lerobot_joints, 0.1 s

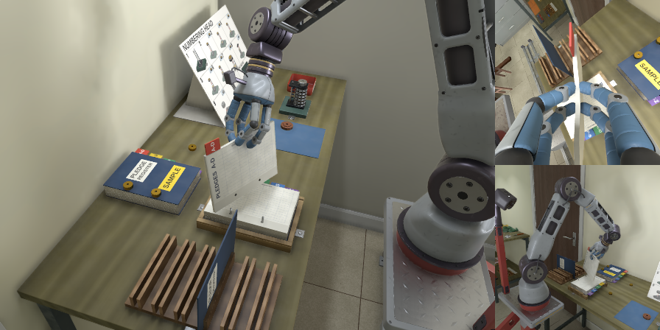R joints 23 21 114 39 65 -11, 721 -37 234, 5 60 -80, 82 -48 -31, 0, tips 18 -7 145, 18 8 146, -18 9 145, -18 -7 145. Torso joints 447. Base. Camera 548 630 747, 18 -74 -65, -96 -27 5
{"j1.pos": 23.0, "j2.pos": 20.6, "j3.pos": 114.0, "j4.pos": 39.3, "j5.pos": 64.9, "j6.pos": -10.6, "grip.pos": 0, "thumb_x.pos": 18.3, "thumb_y.pos": -7.5, "thumb_z.pos": 145.4, "index_x.pos": 18.4, "index_y.pos": 8.4, "index_z.pos": 145.9, "middle_x.pos": -18.4, "middle_y.pos": 8.5, "middle_z.pos": 145.2, "ring_x.pos": -18.4, "ring_y.pos": -7.5, "ring_z.pos": 145.2, "t1.pos": 447.2, "forward.pos": 0.0, "left.pos": 0.0, "turn_left.pos": 0.0}

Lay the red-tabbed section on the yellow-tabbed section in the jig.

{"j1.pos": 25.3, "j2.pos": 20.8, "j3.pos": 116.8, "j4.pos": 43.7, "j5.pos": 64.4, "j6.pos": -3.8, "grip.pos": 0, "thumb_x.pos": 18.3, "thumb_y.pos": 22.3, "thumb_z.pos": 125.6, "index_x.pos": 18.4, "index_y.pos": -34.7, "index_z.pos": 111.7, "middle_x.pos": -18.4, "middle_y.pos": -32.4, "middle_z.pos": 114.3, "ring_x.pos": -18.4, "ring_y.pos": 32.9, "ring_z.pos": 113.7, "t1.pos": 447.3, "forward.pos": 0.0, "left.pos": 0.2, "turn_left.pos": 0.0}
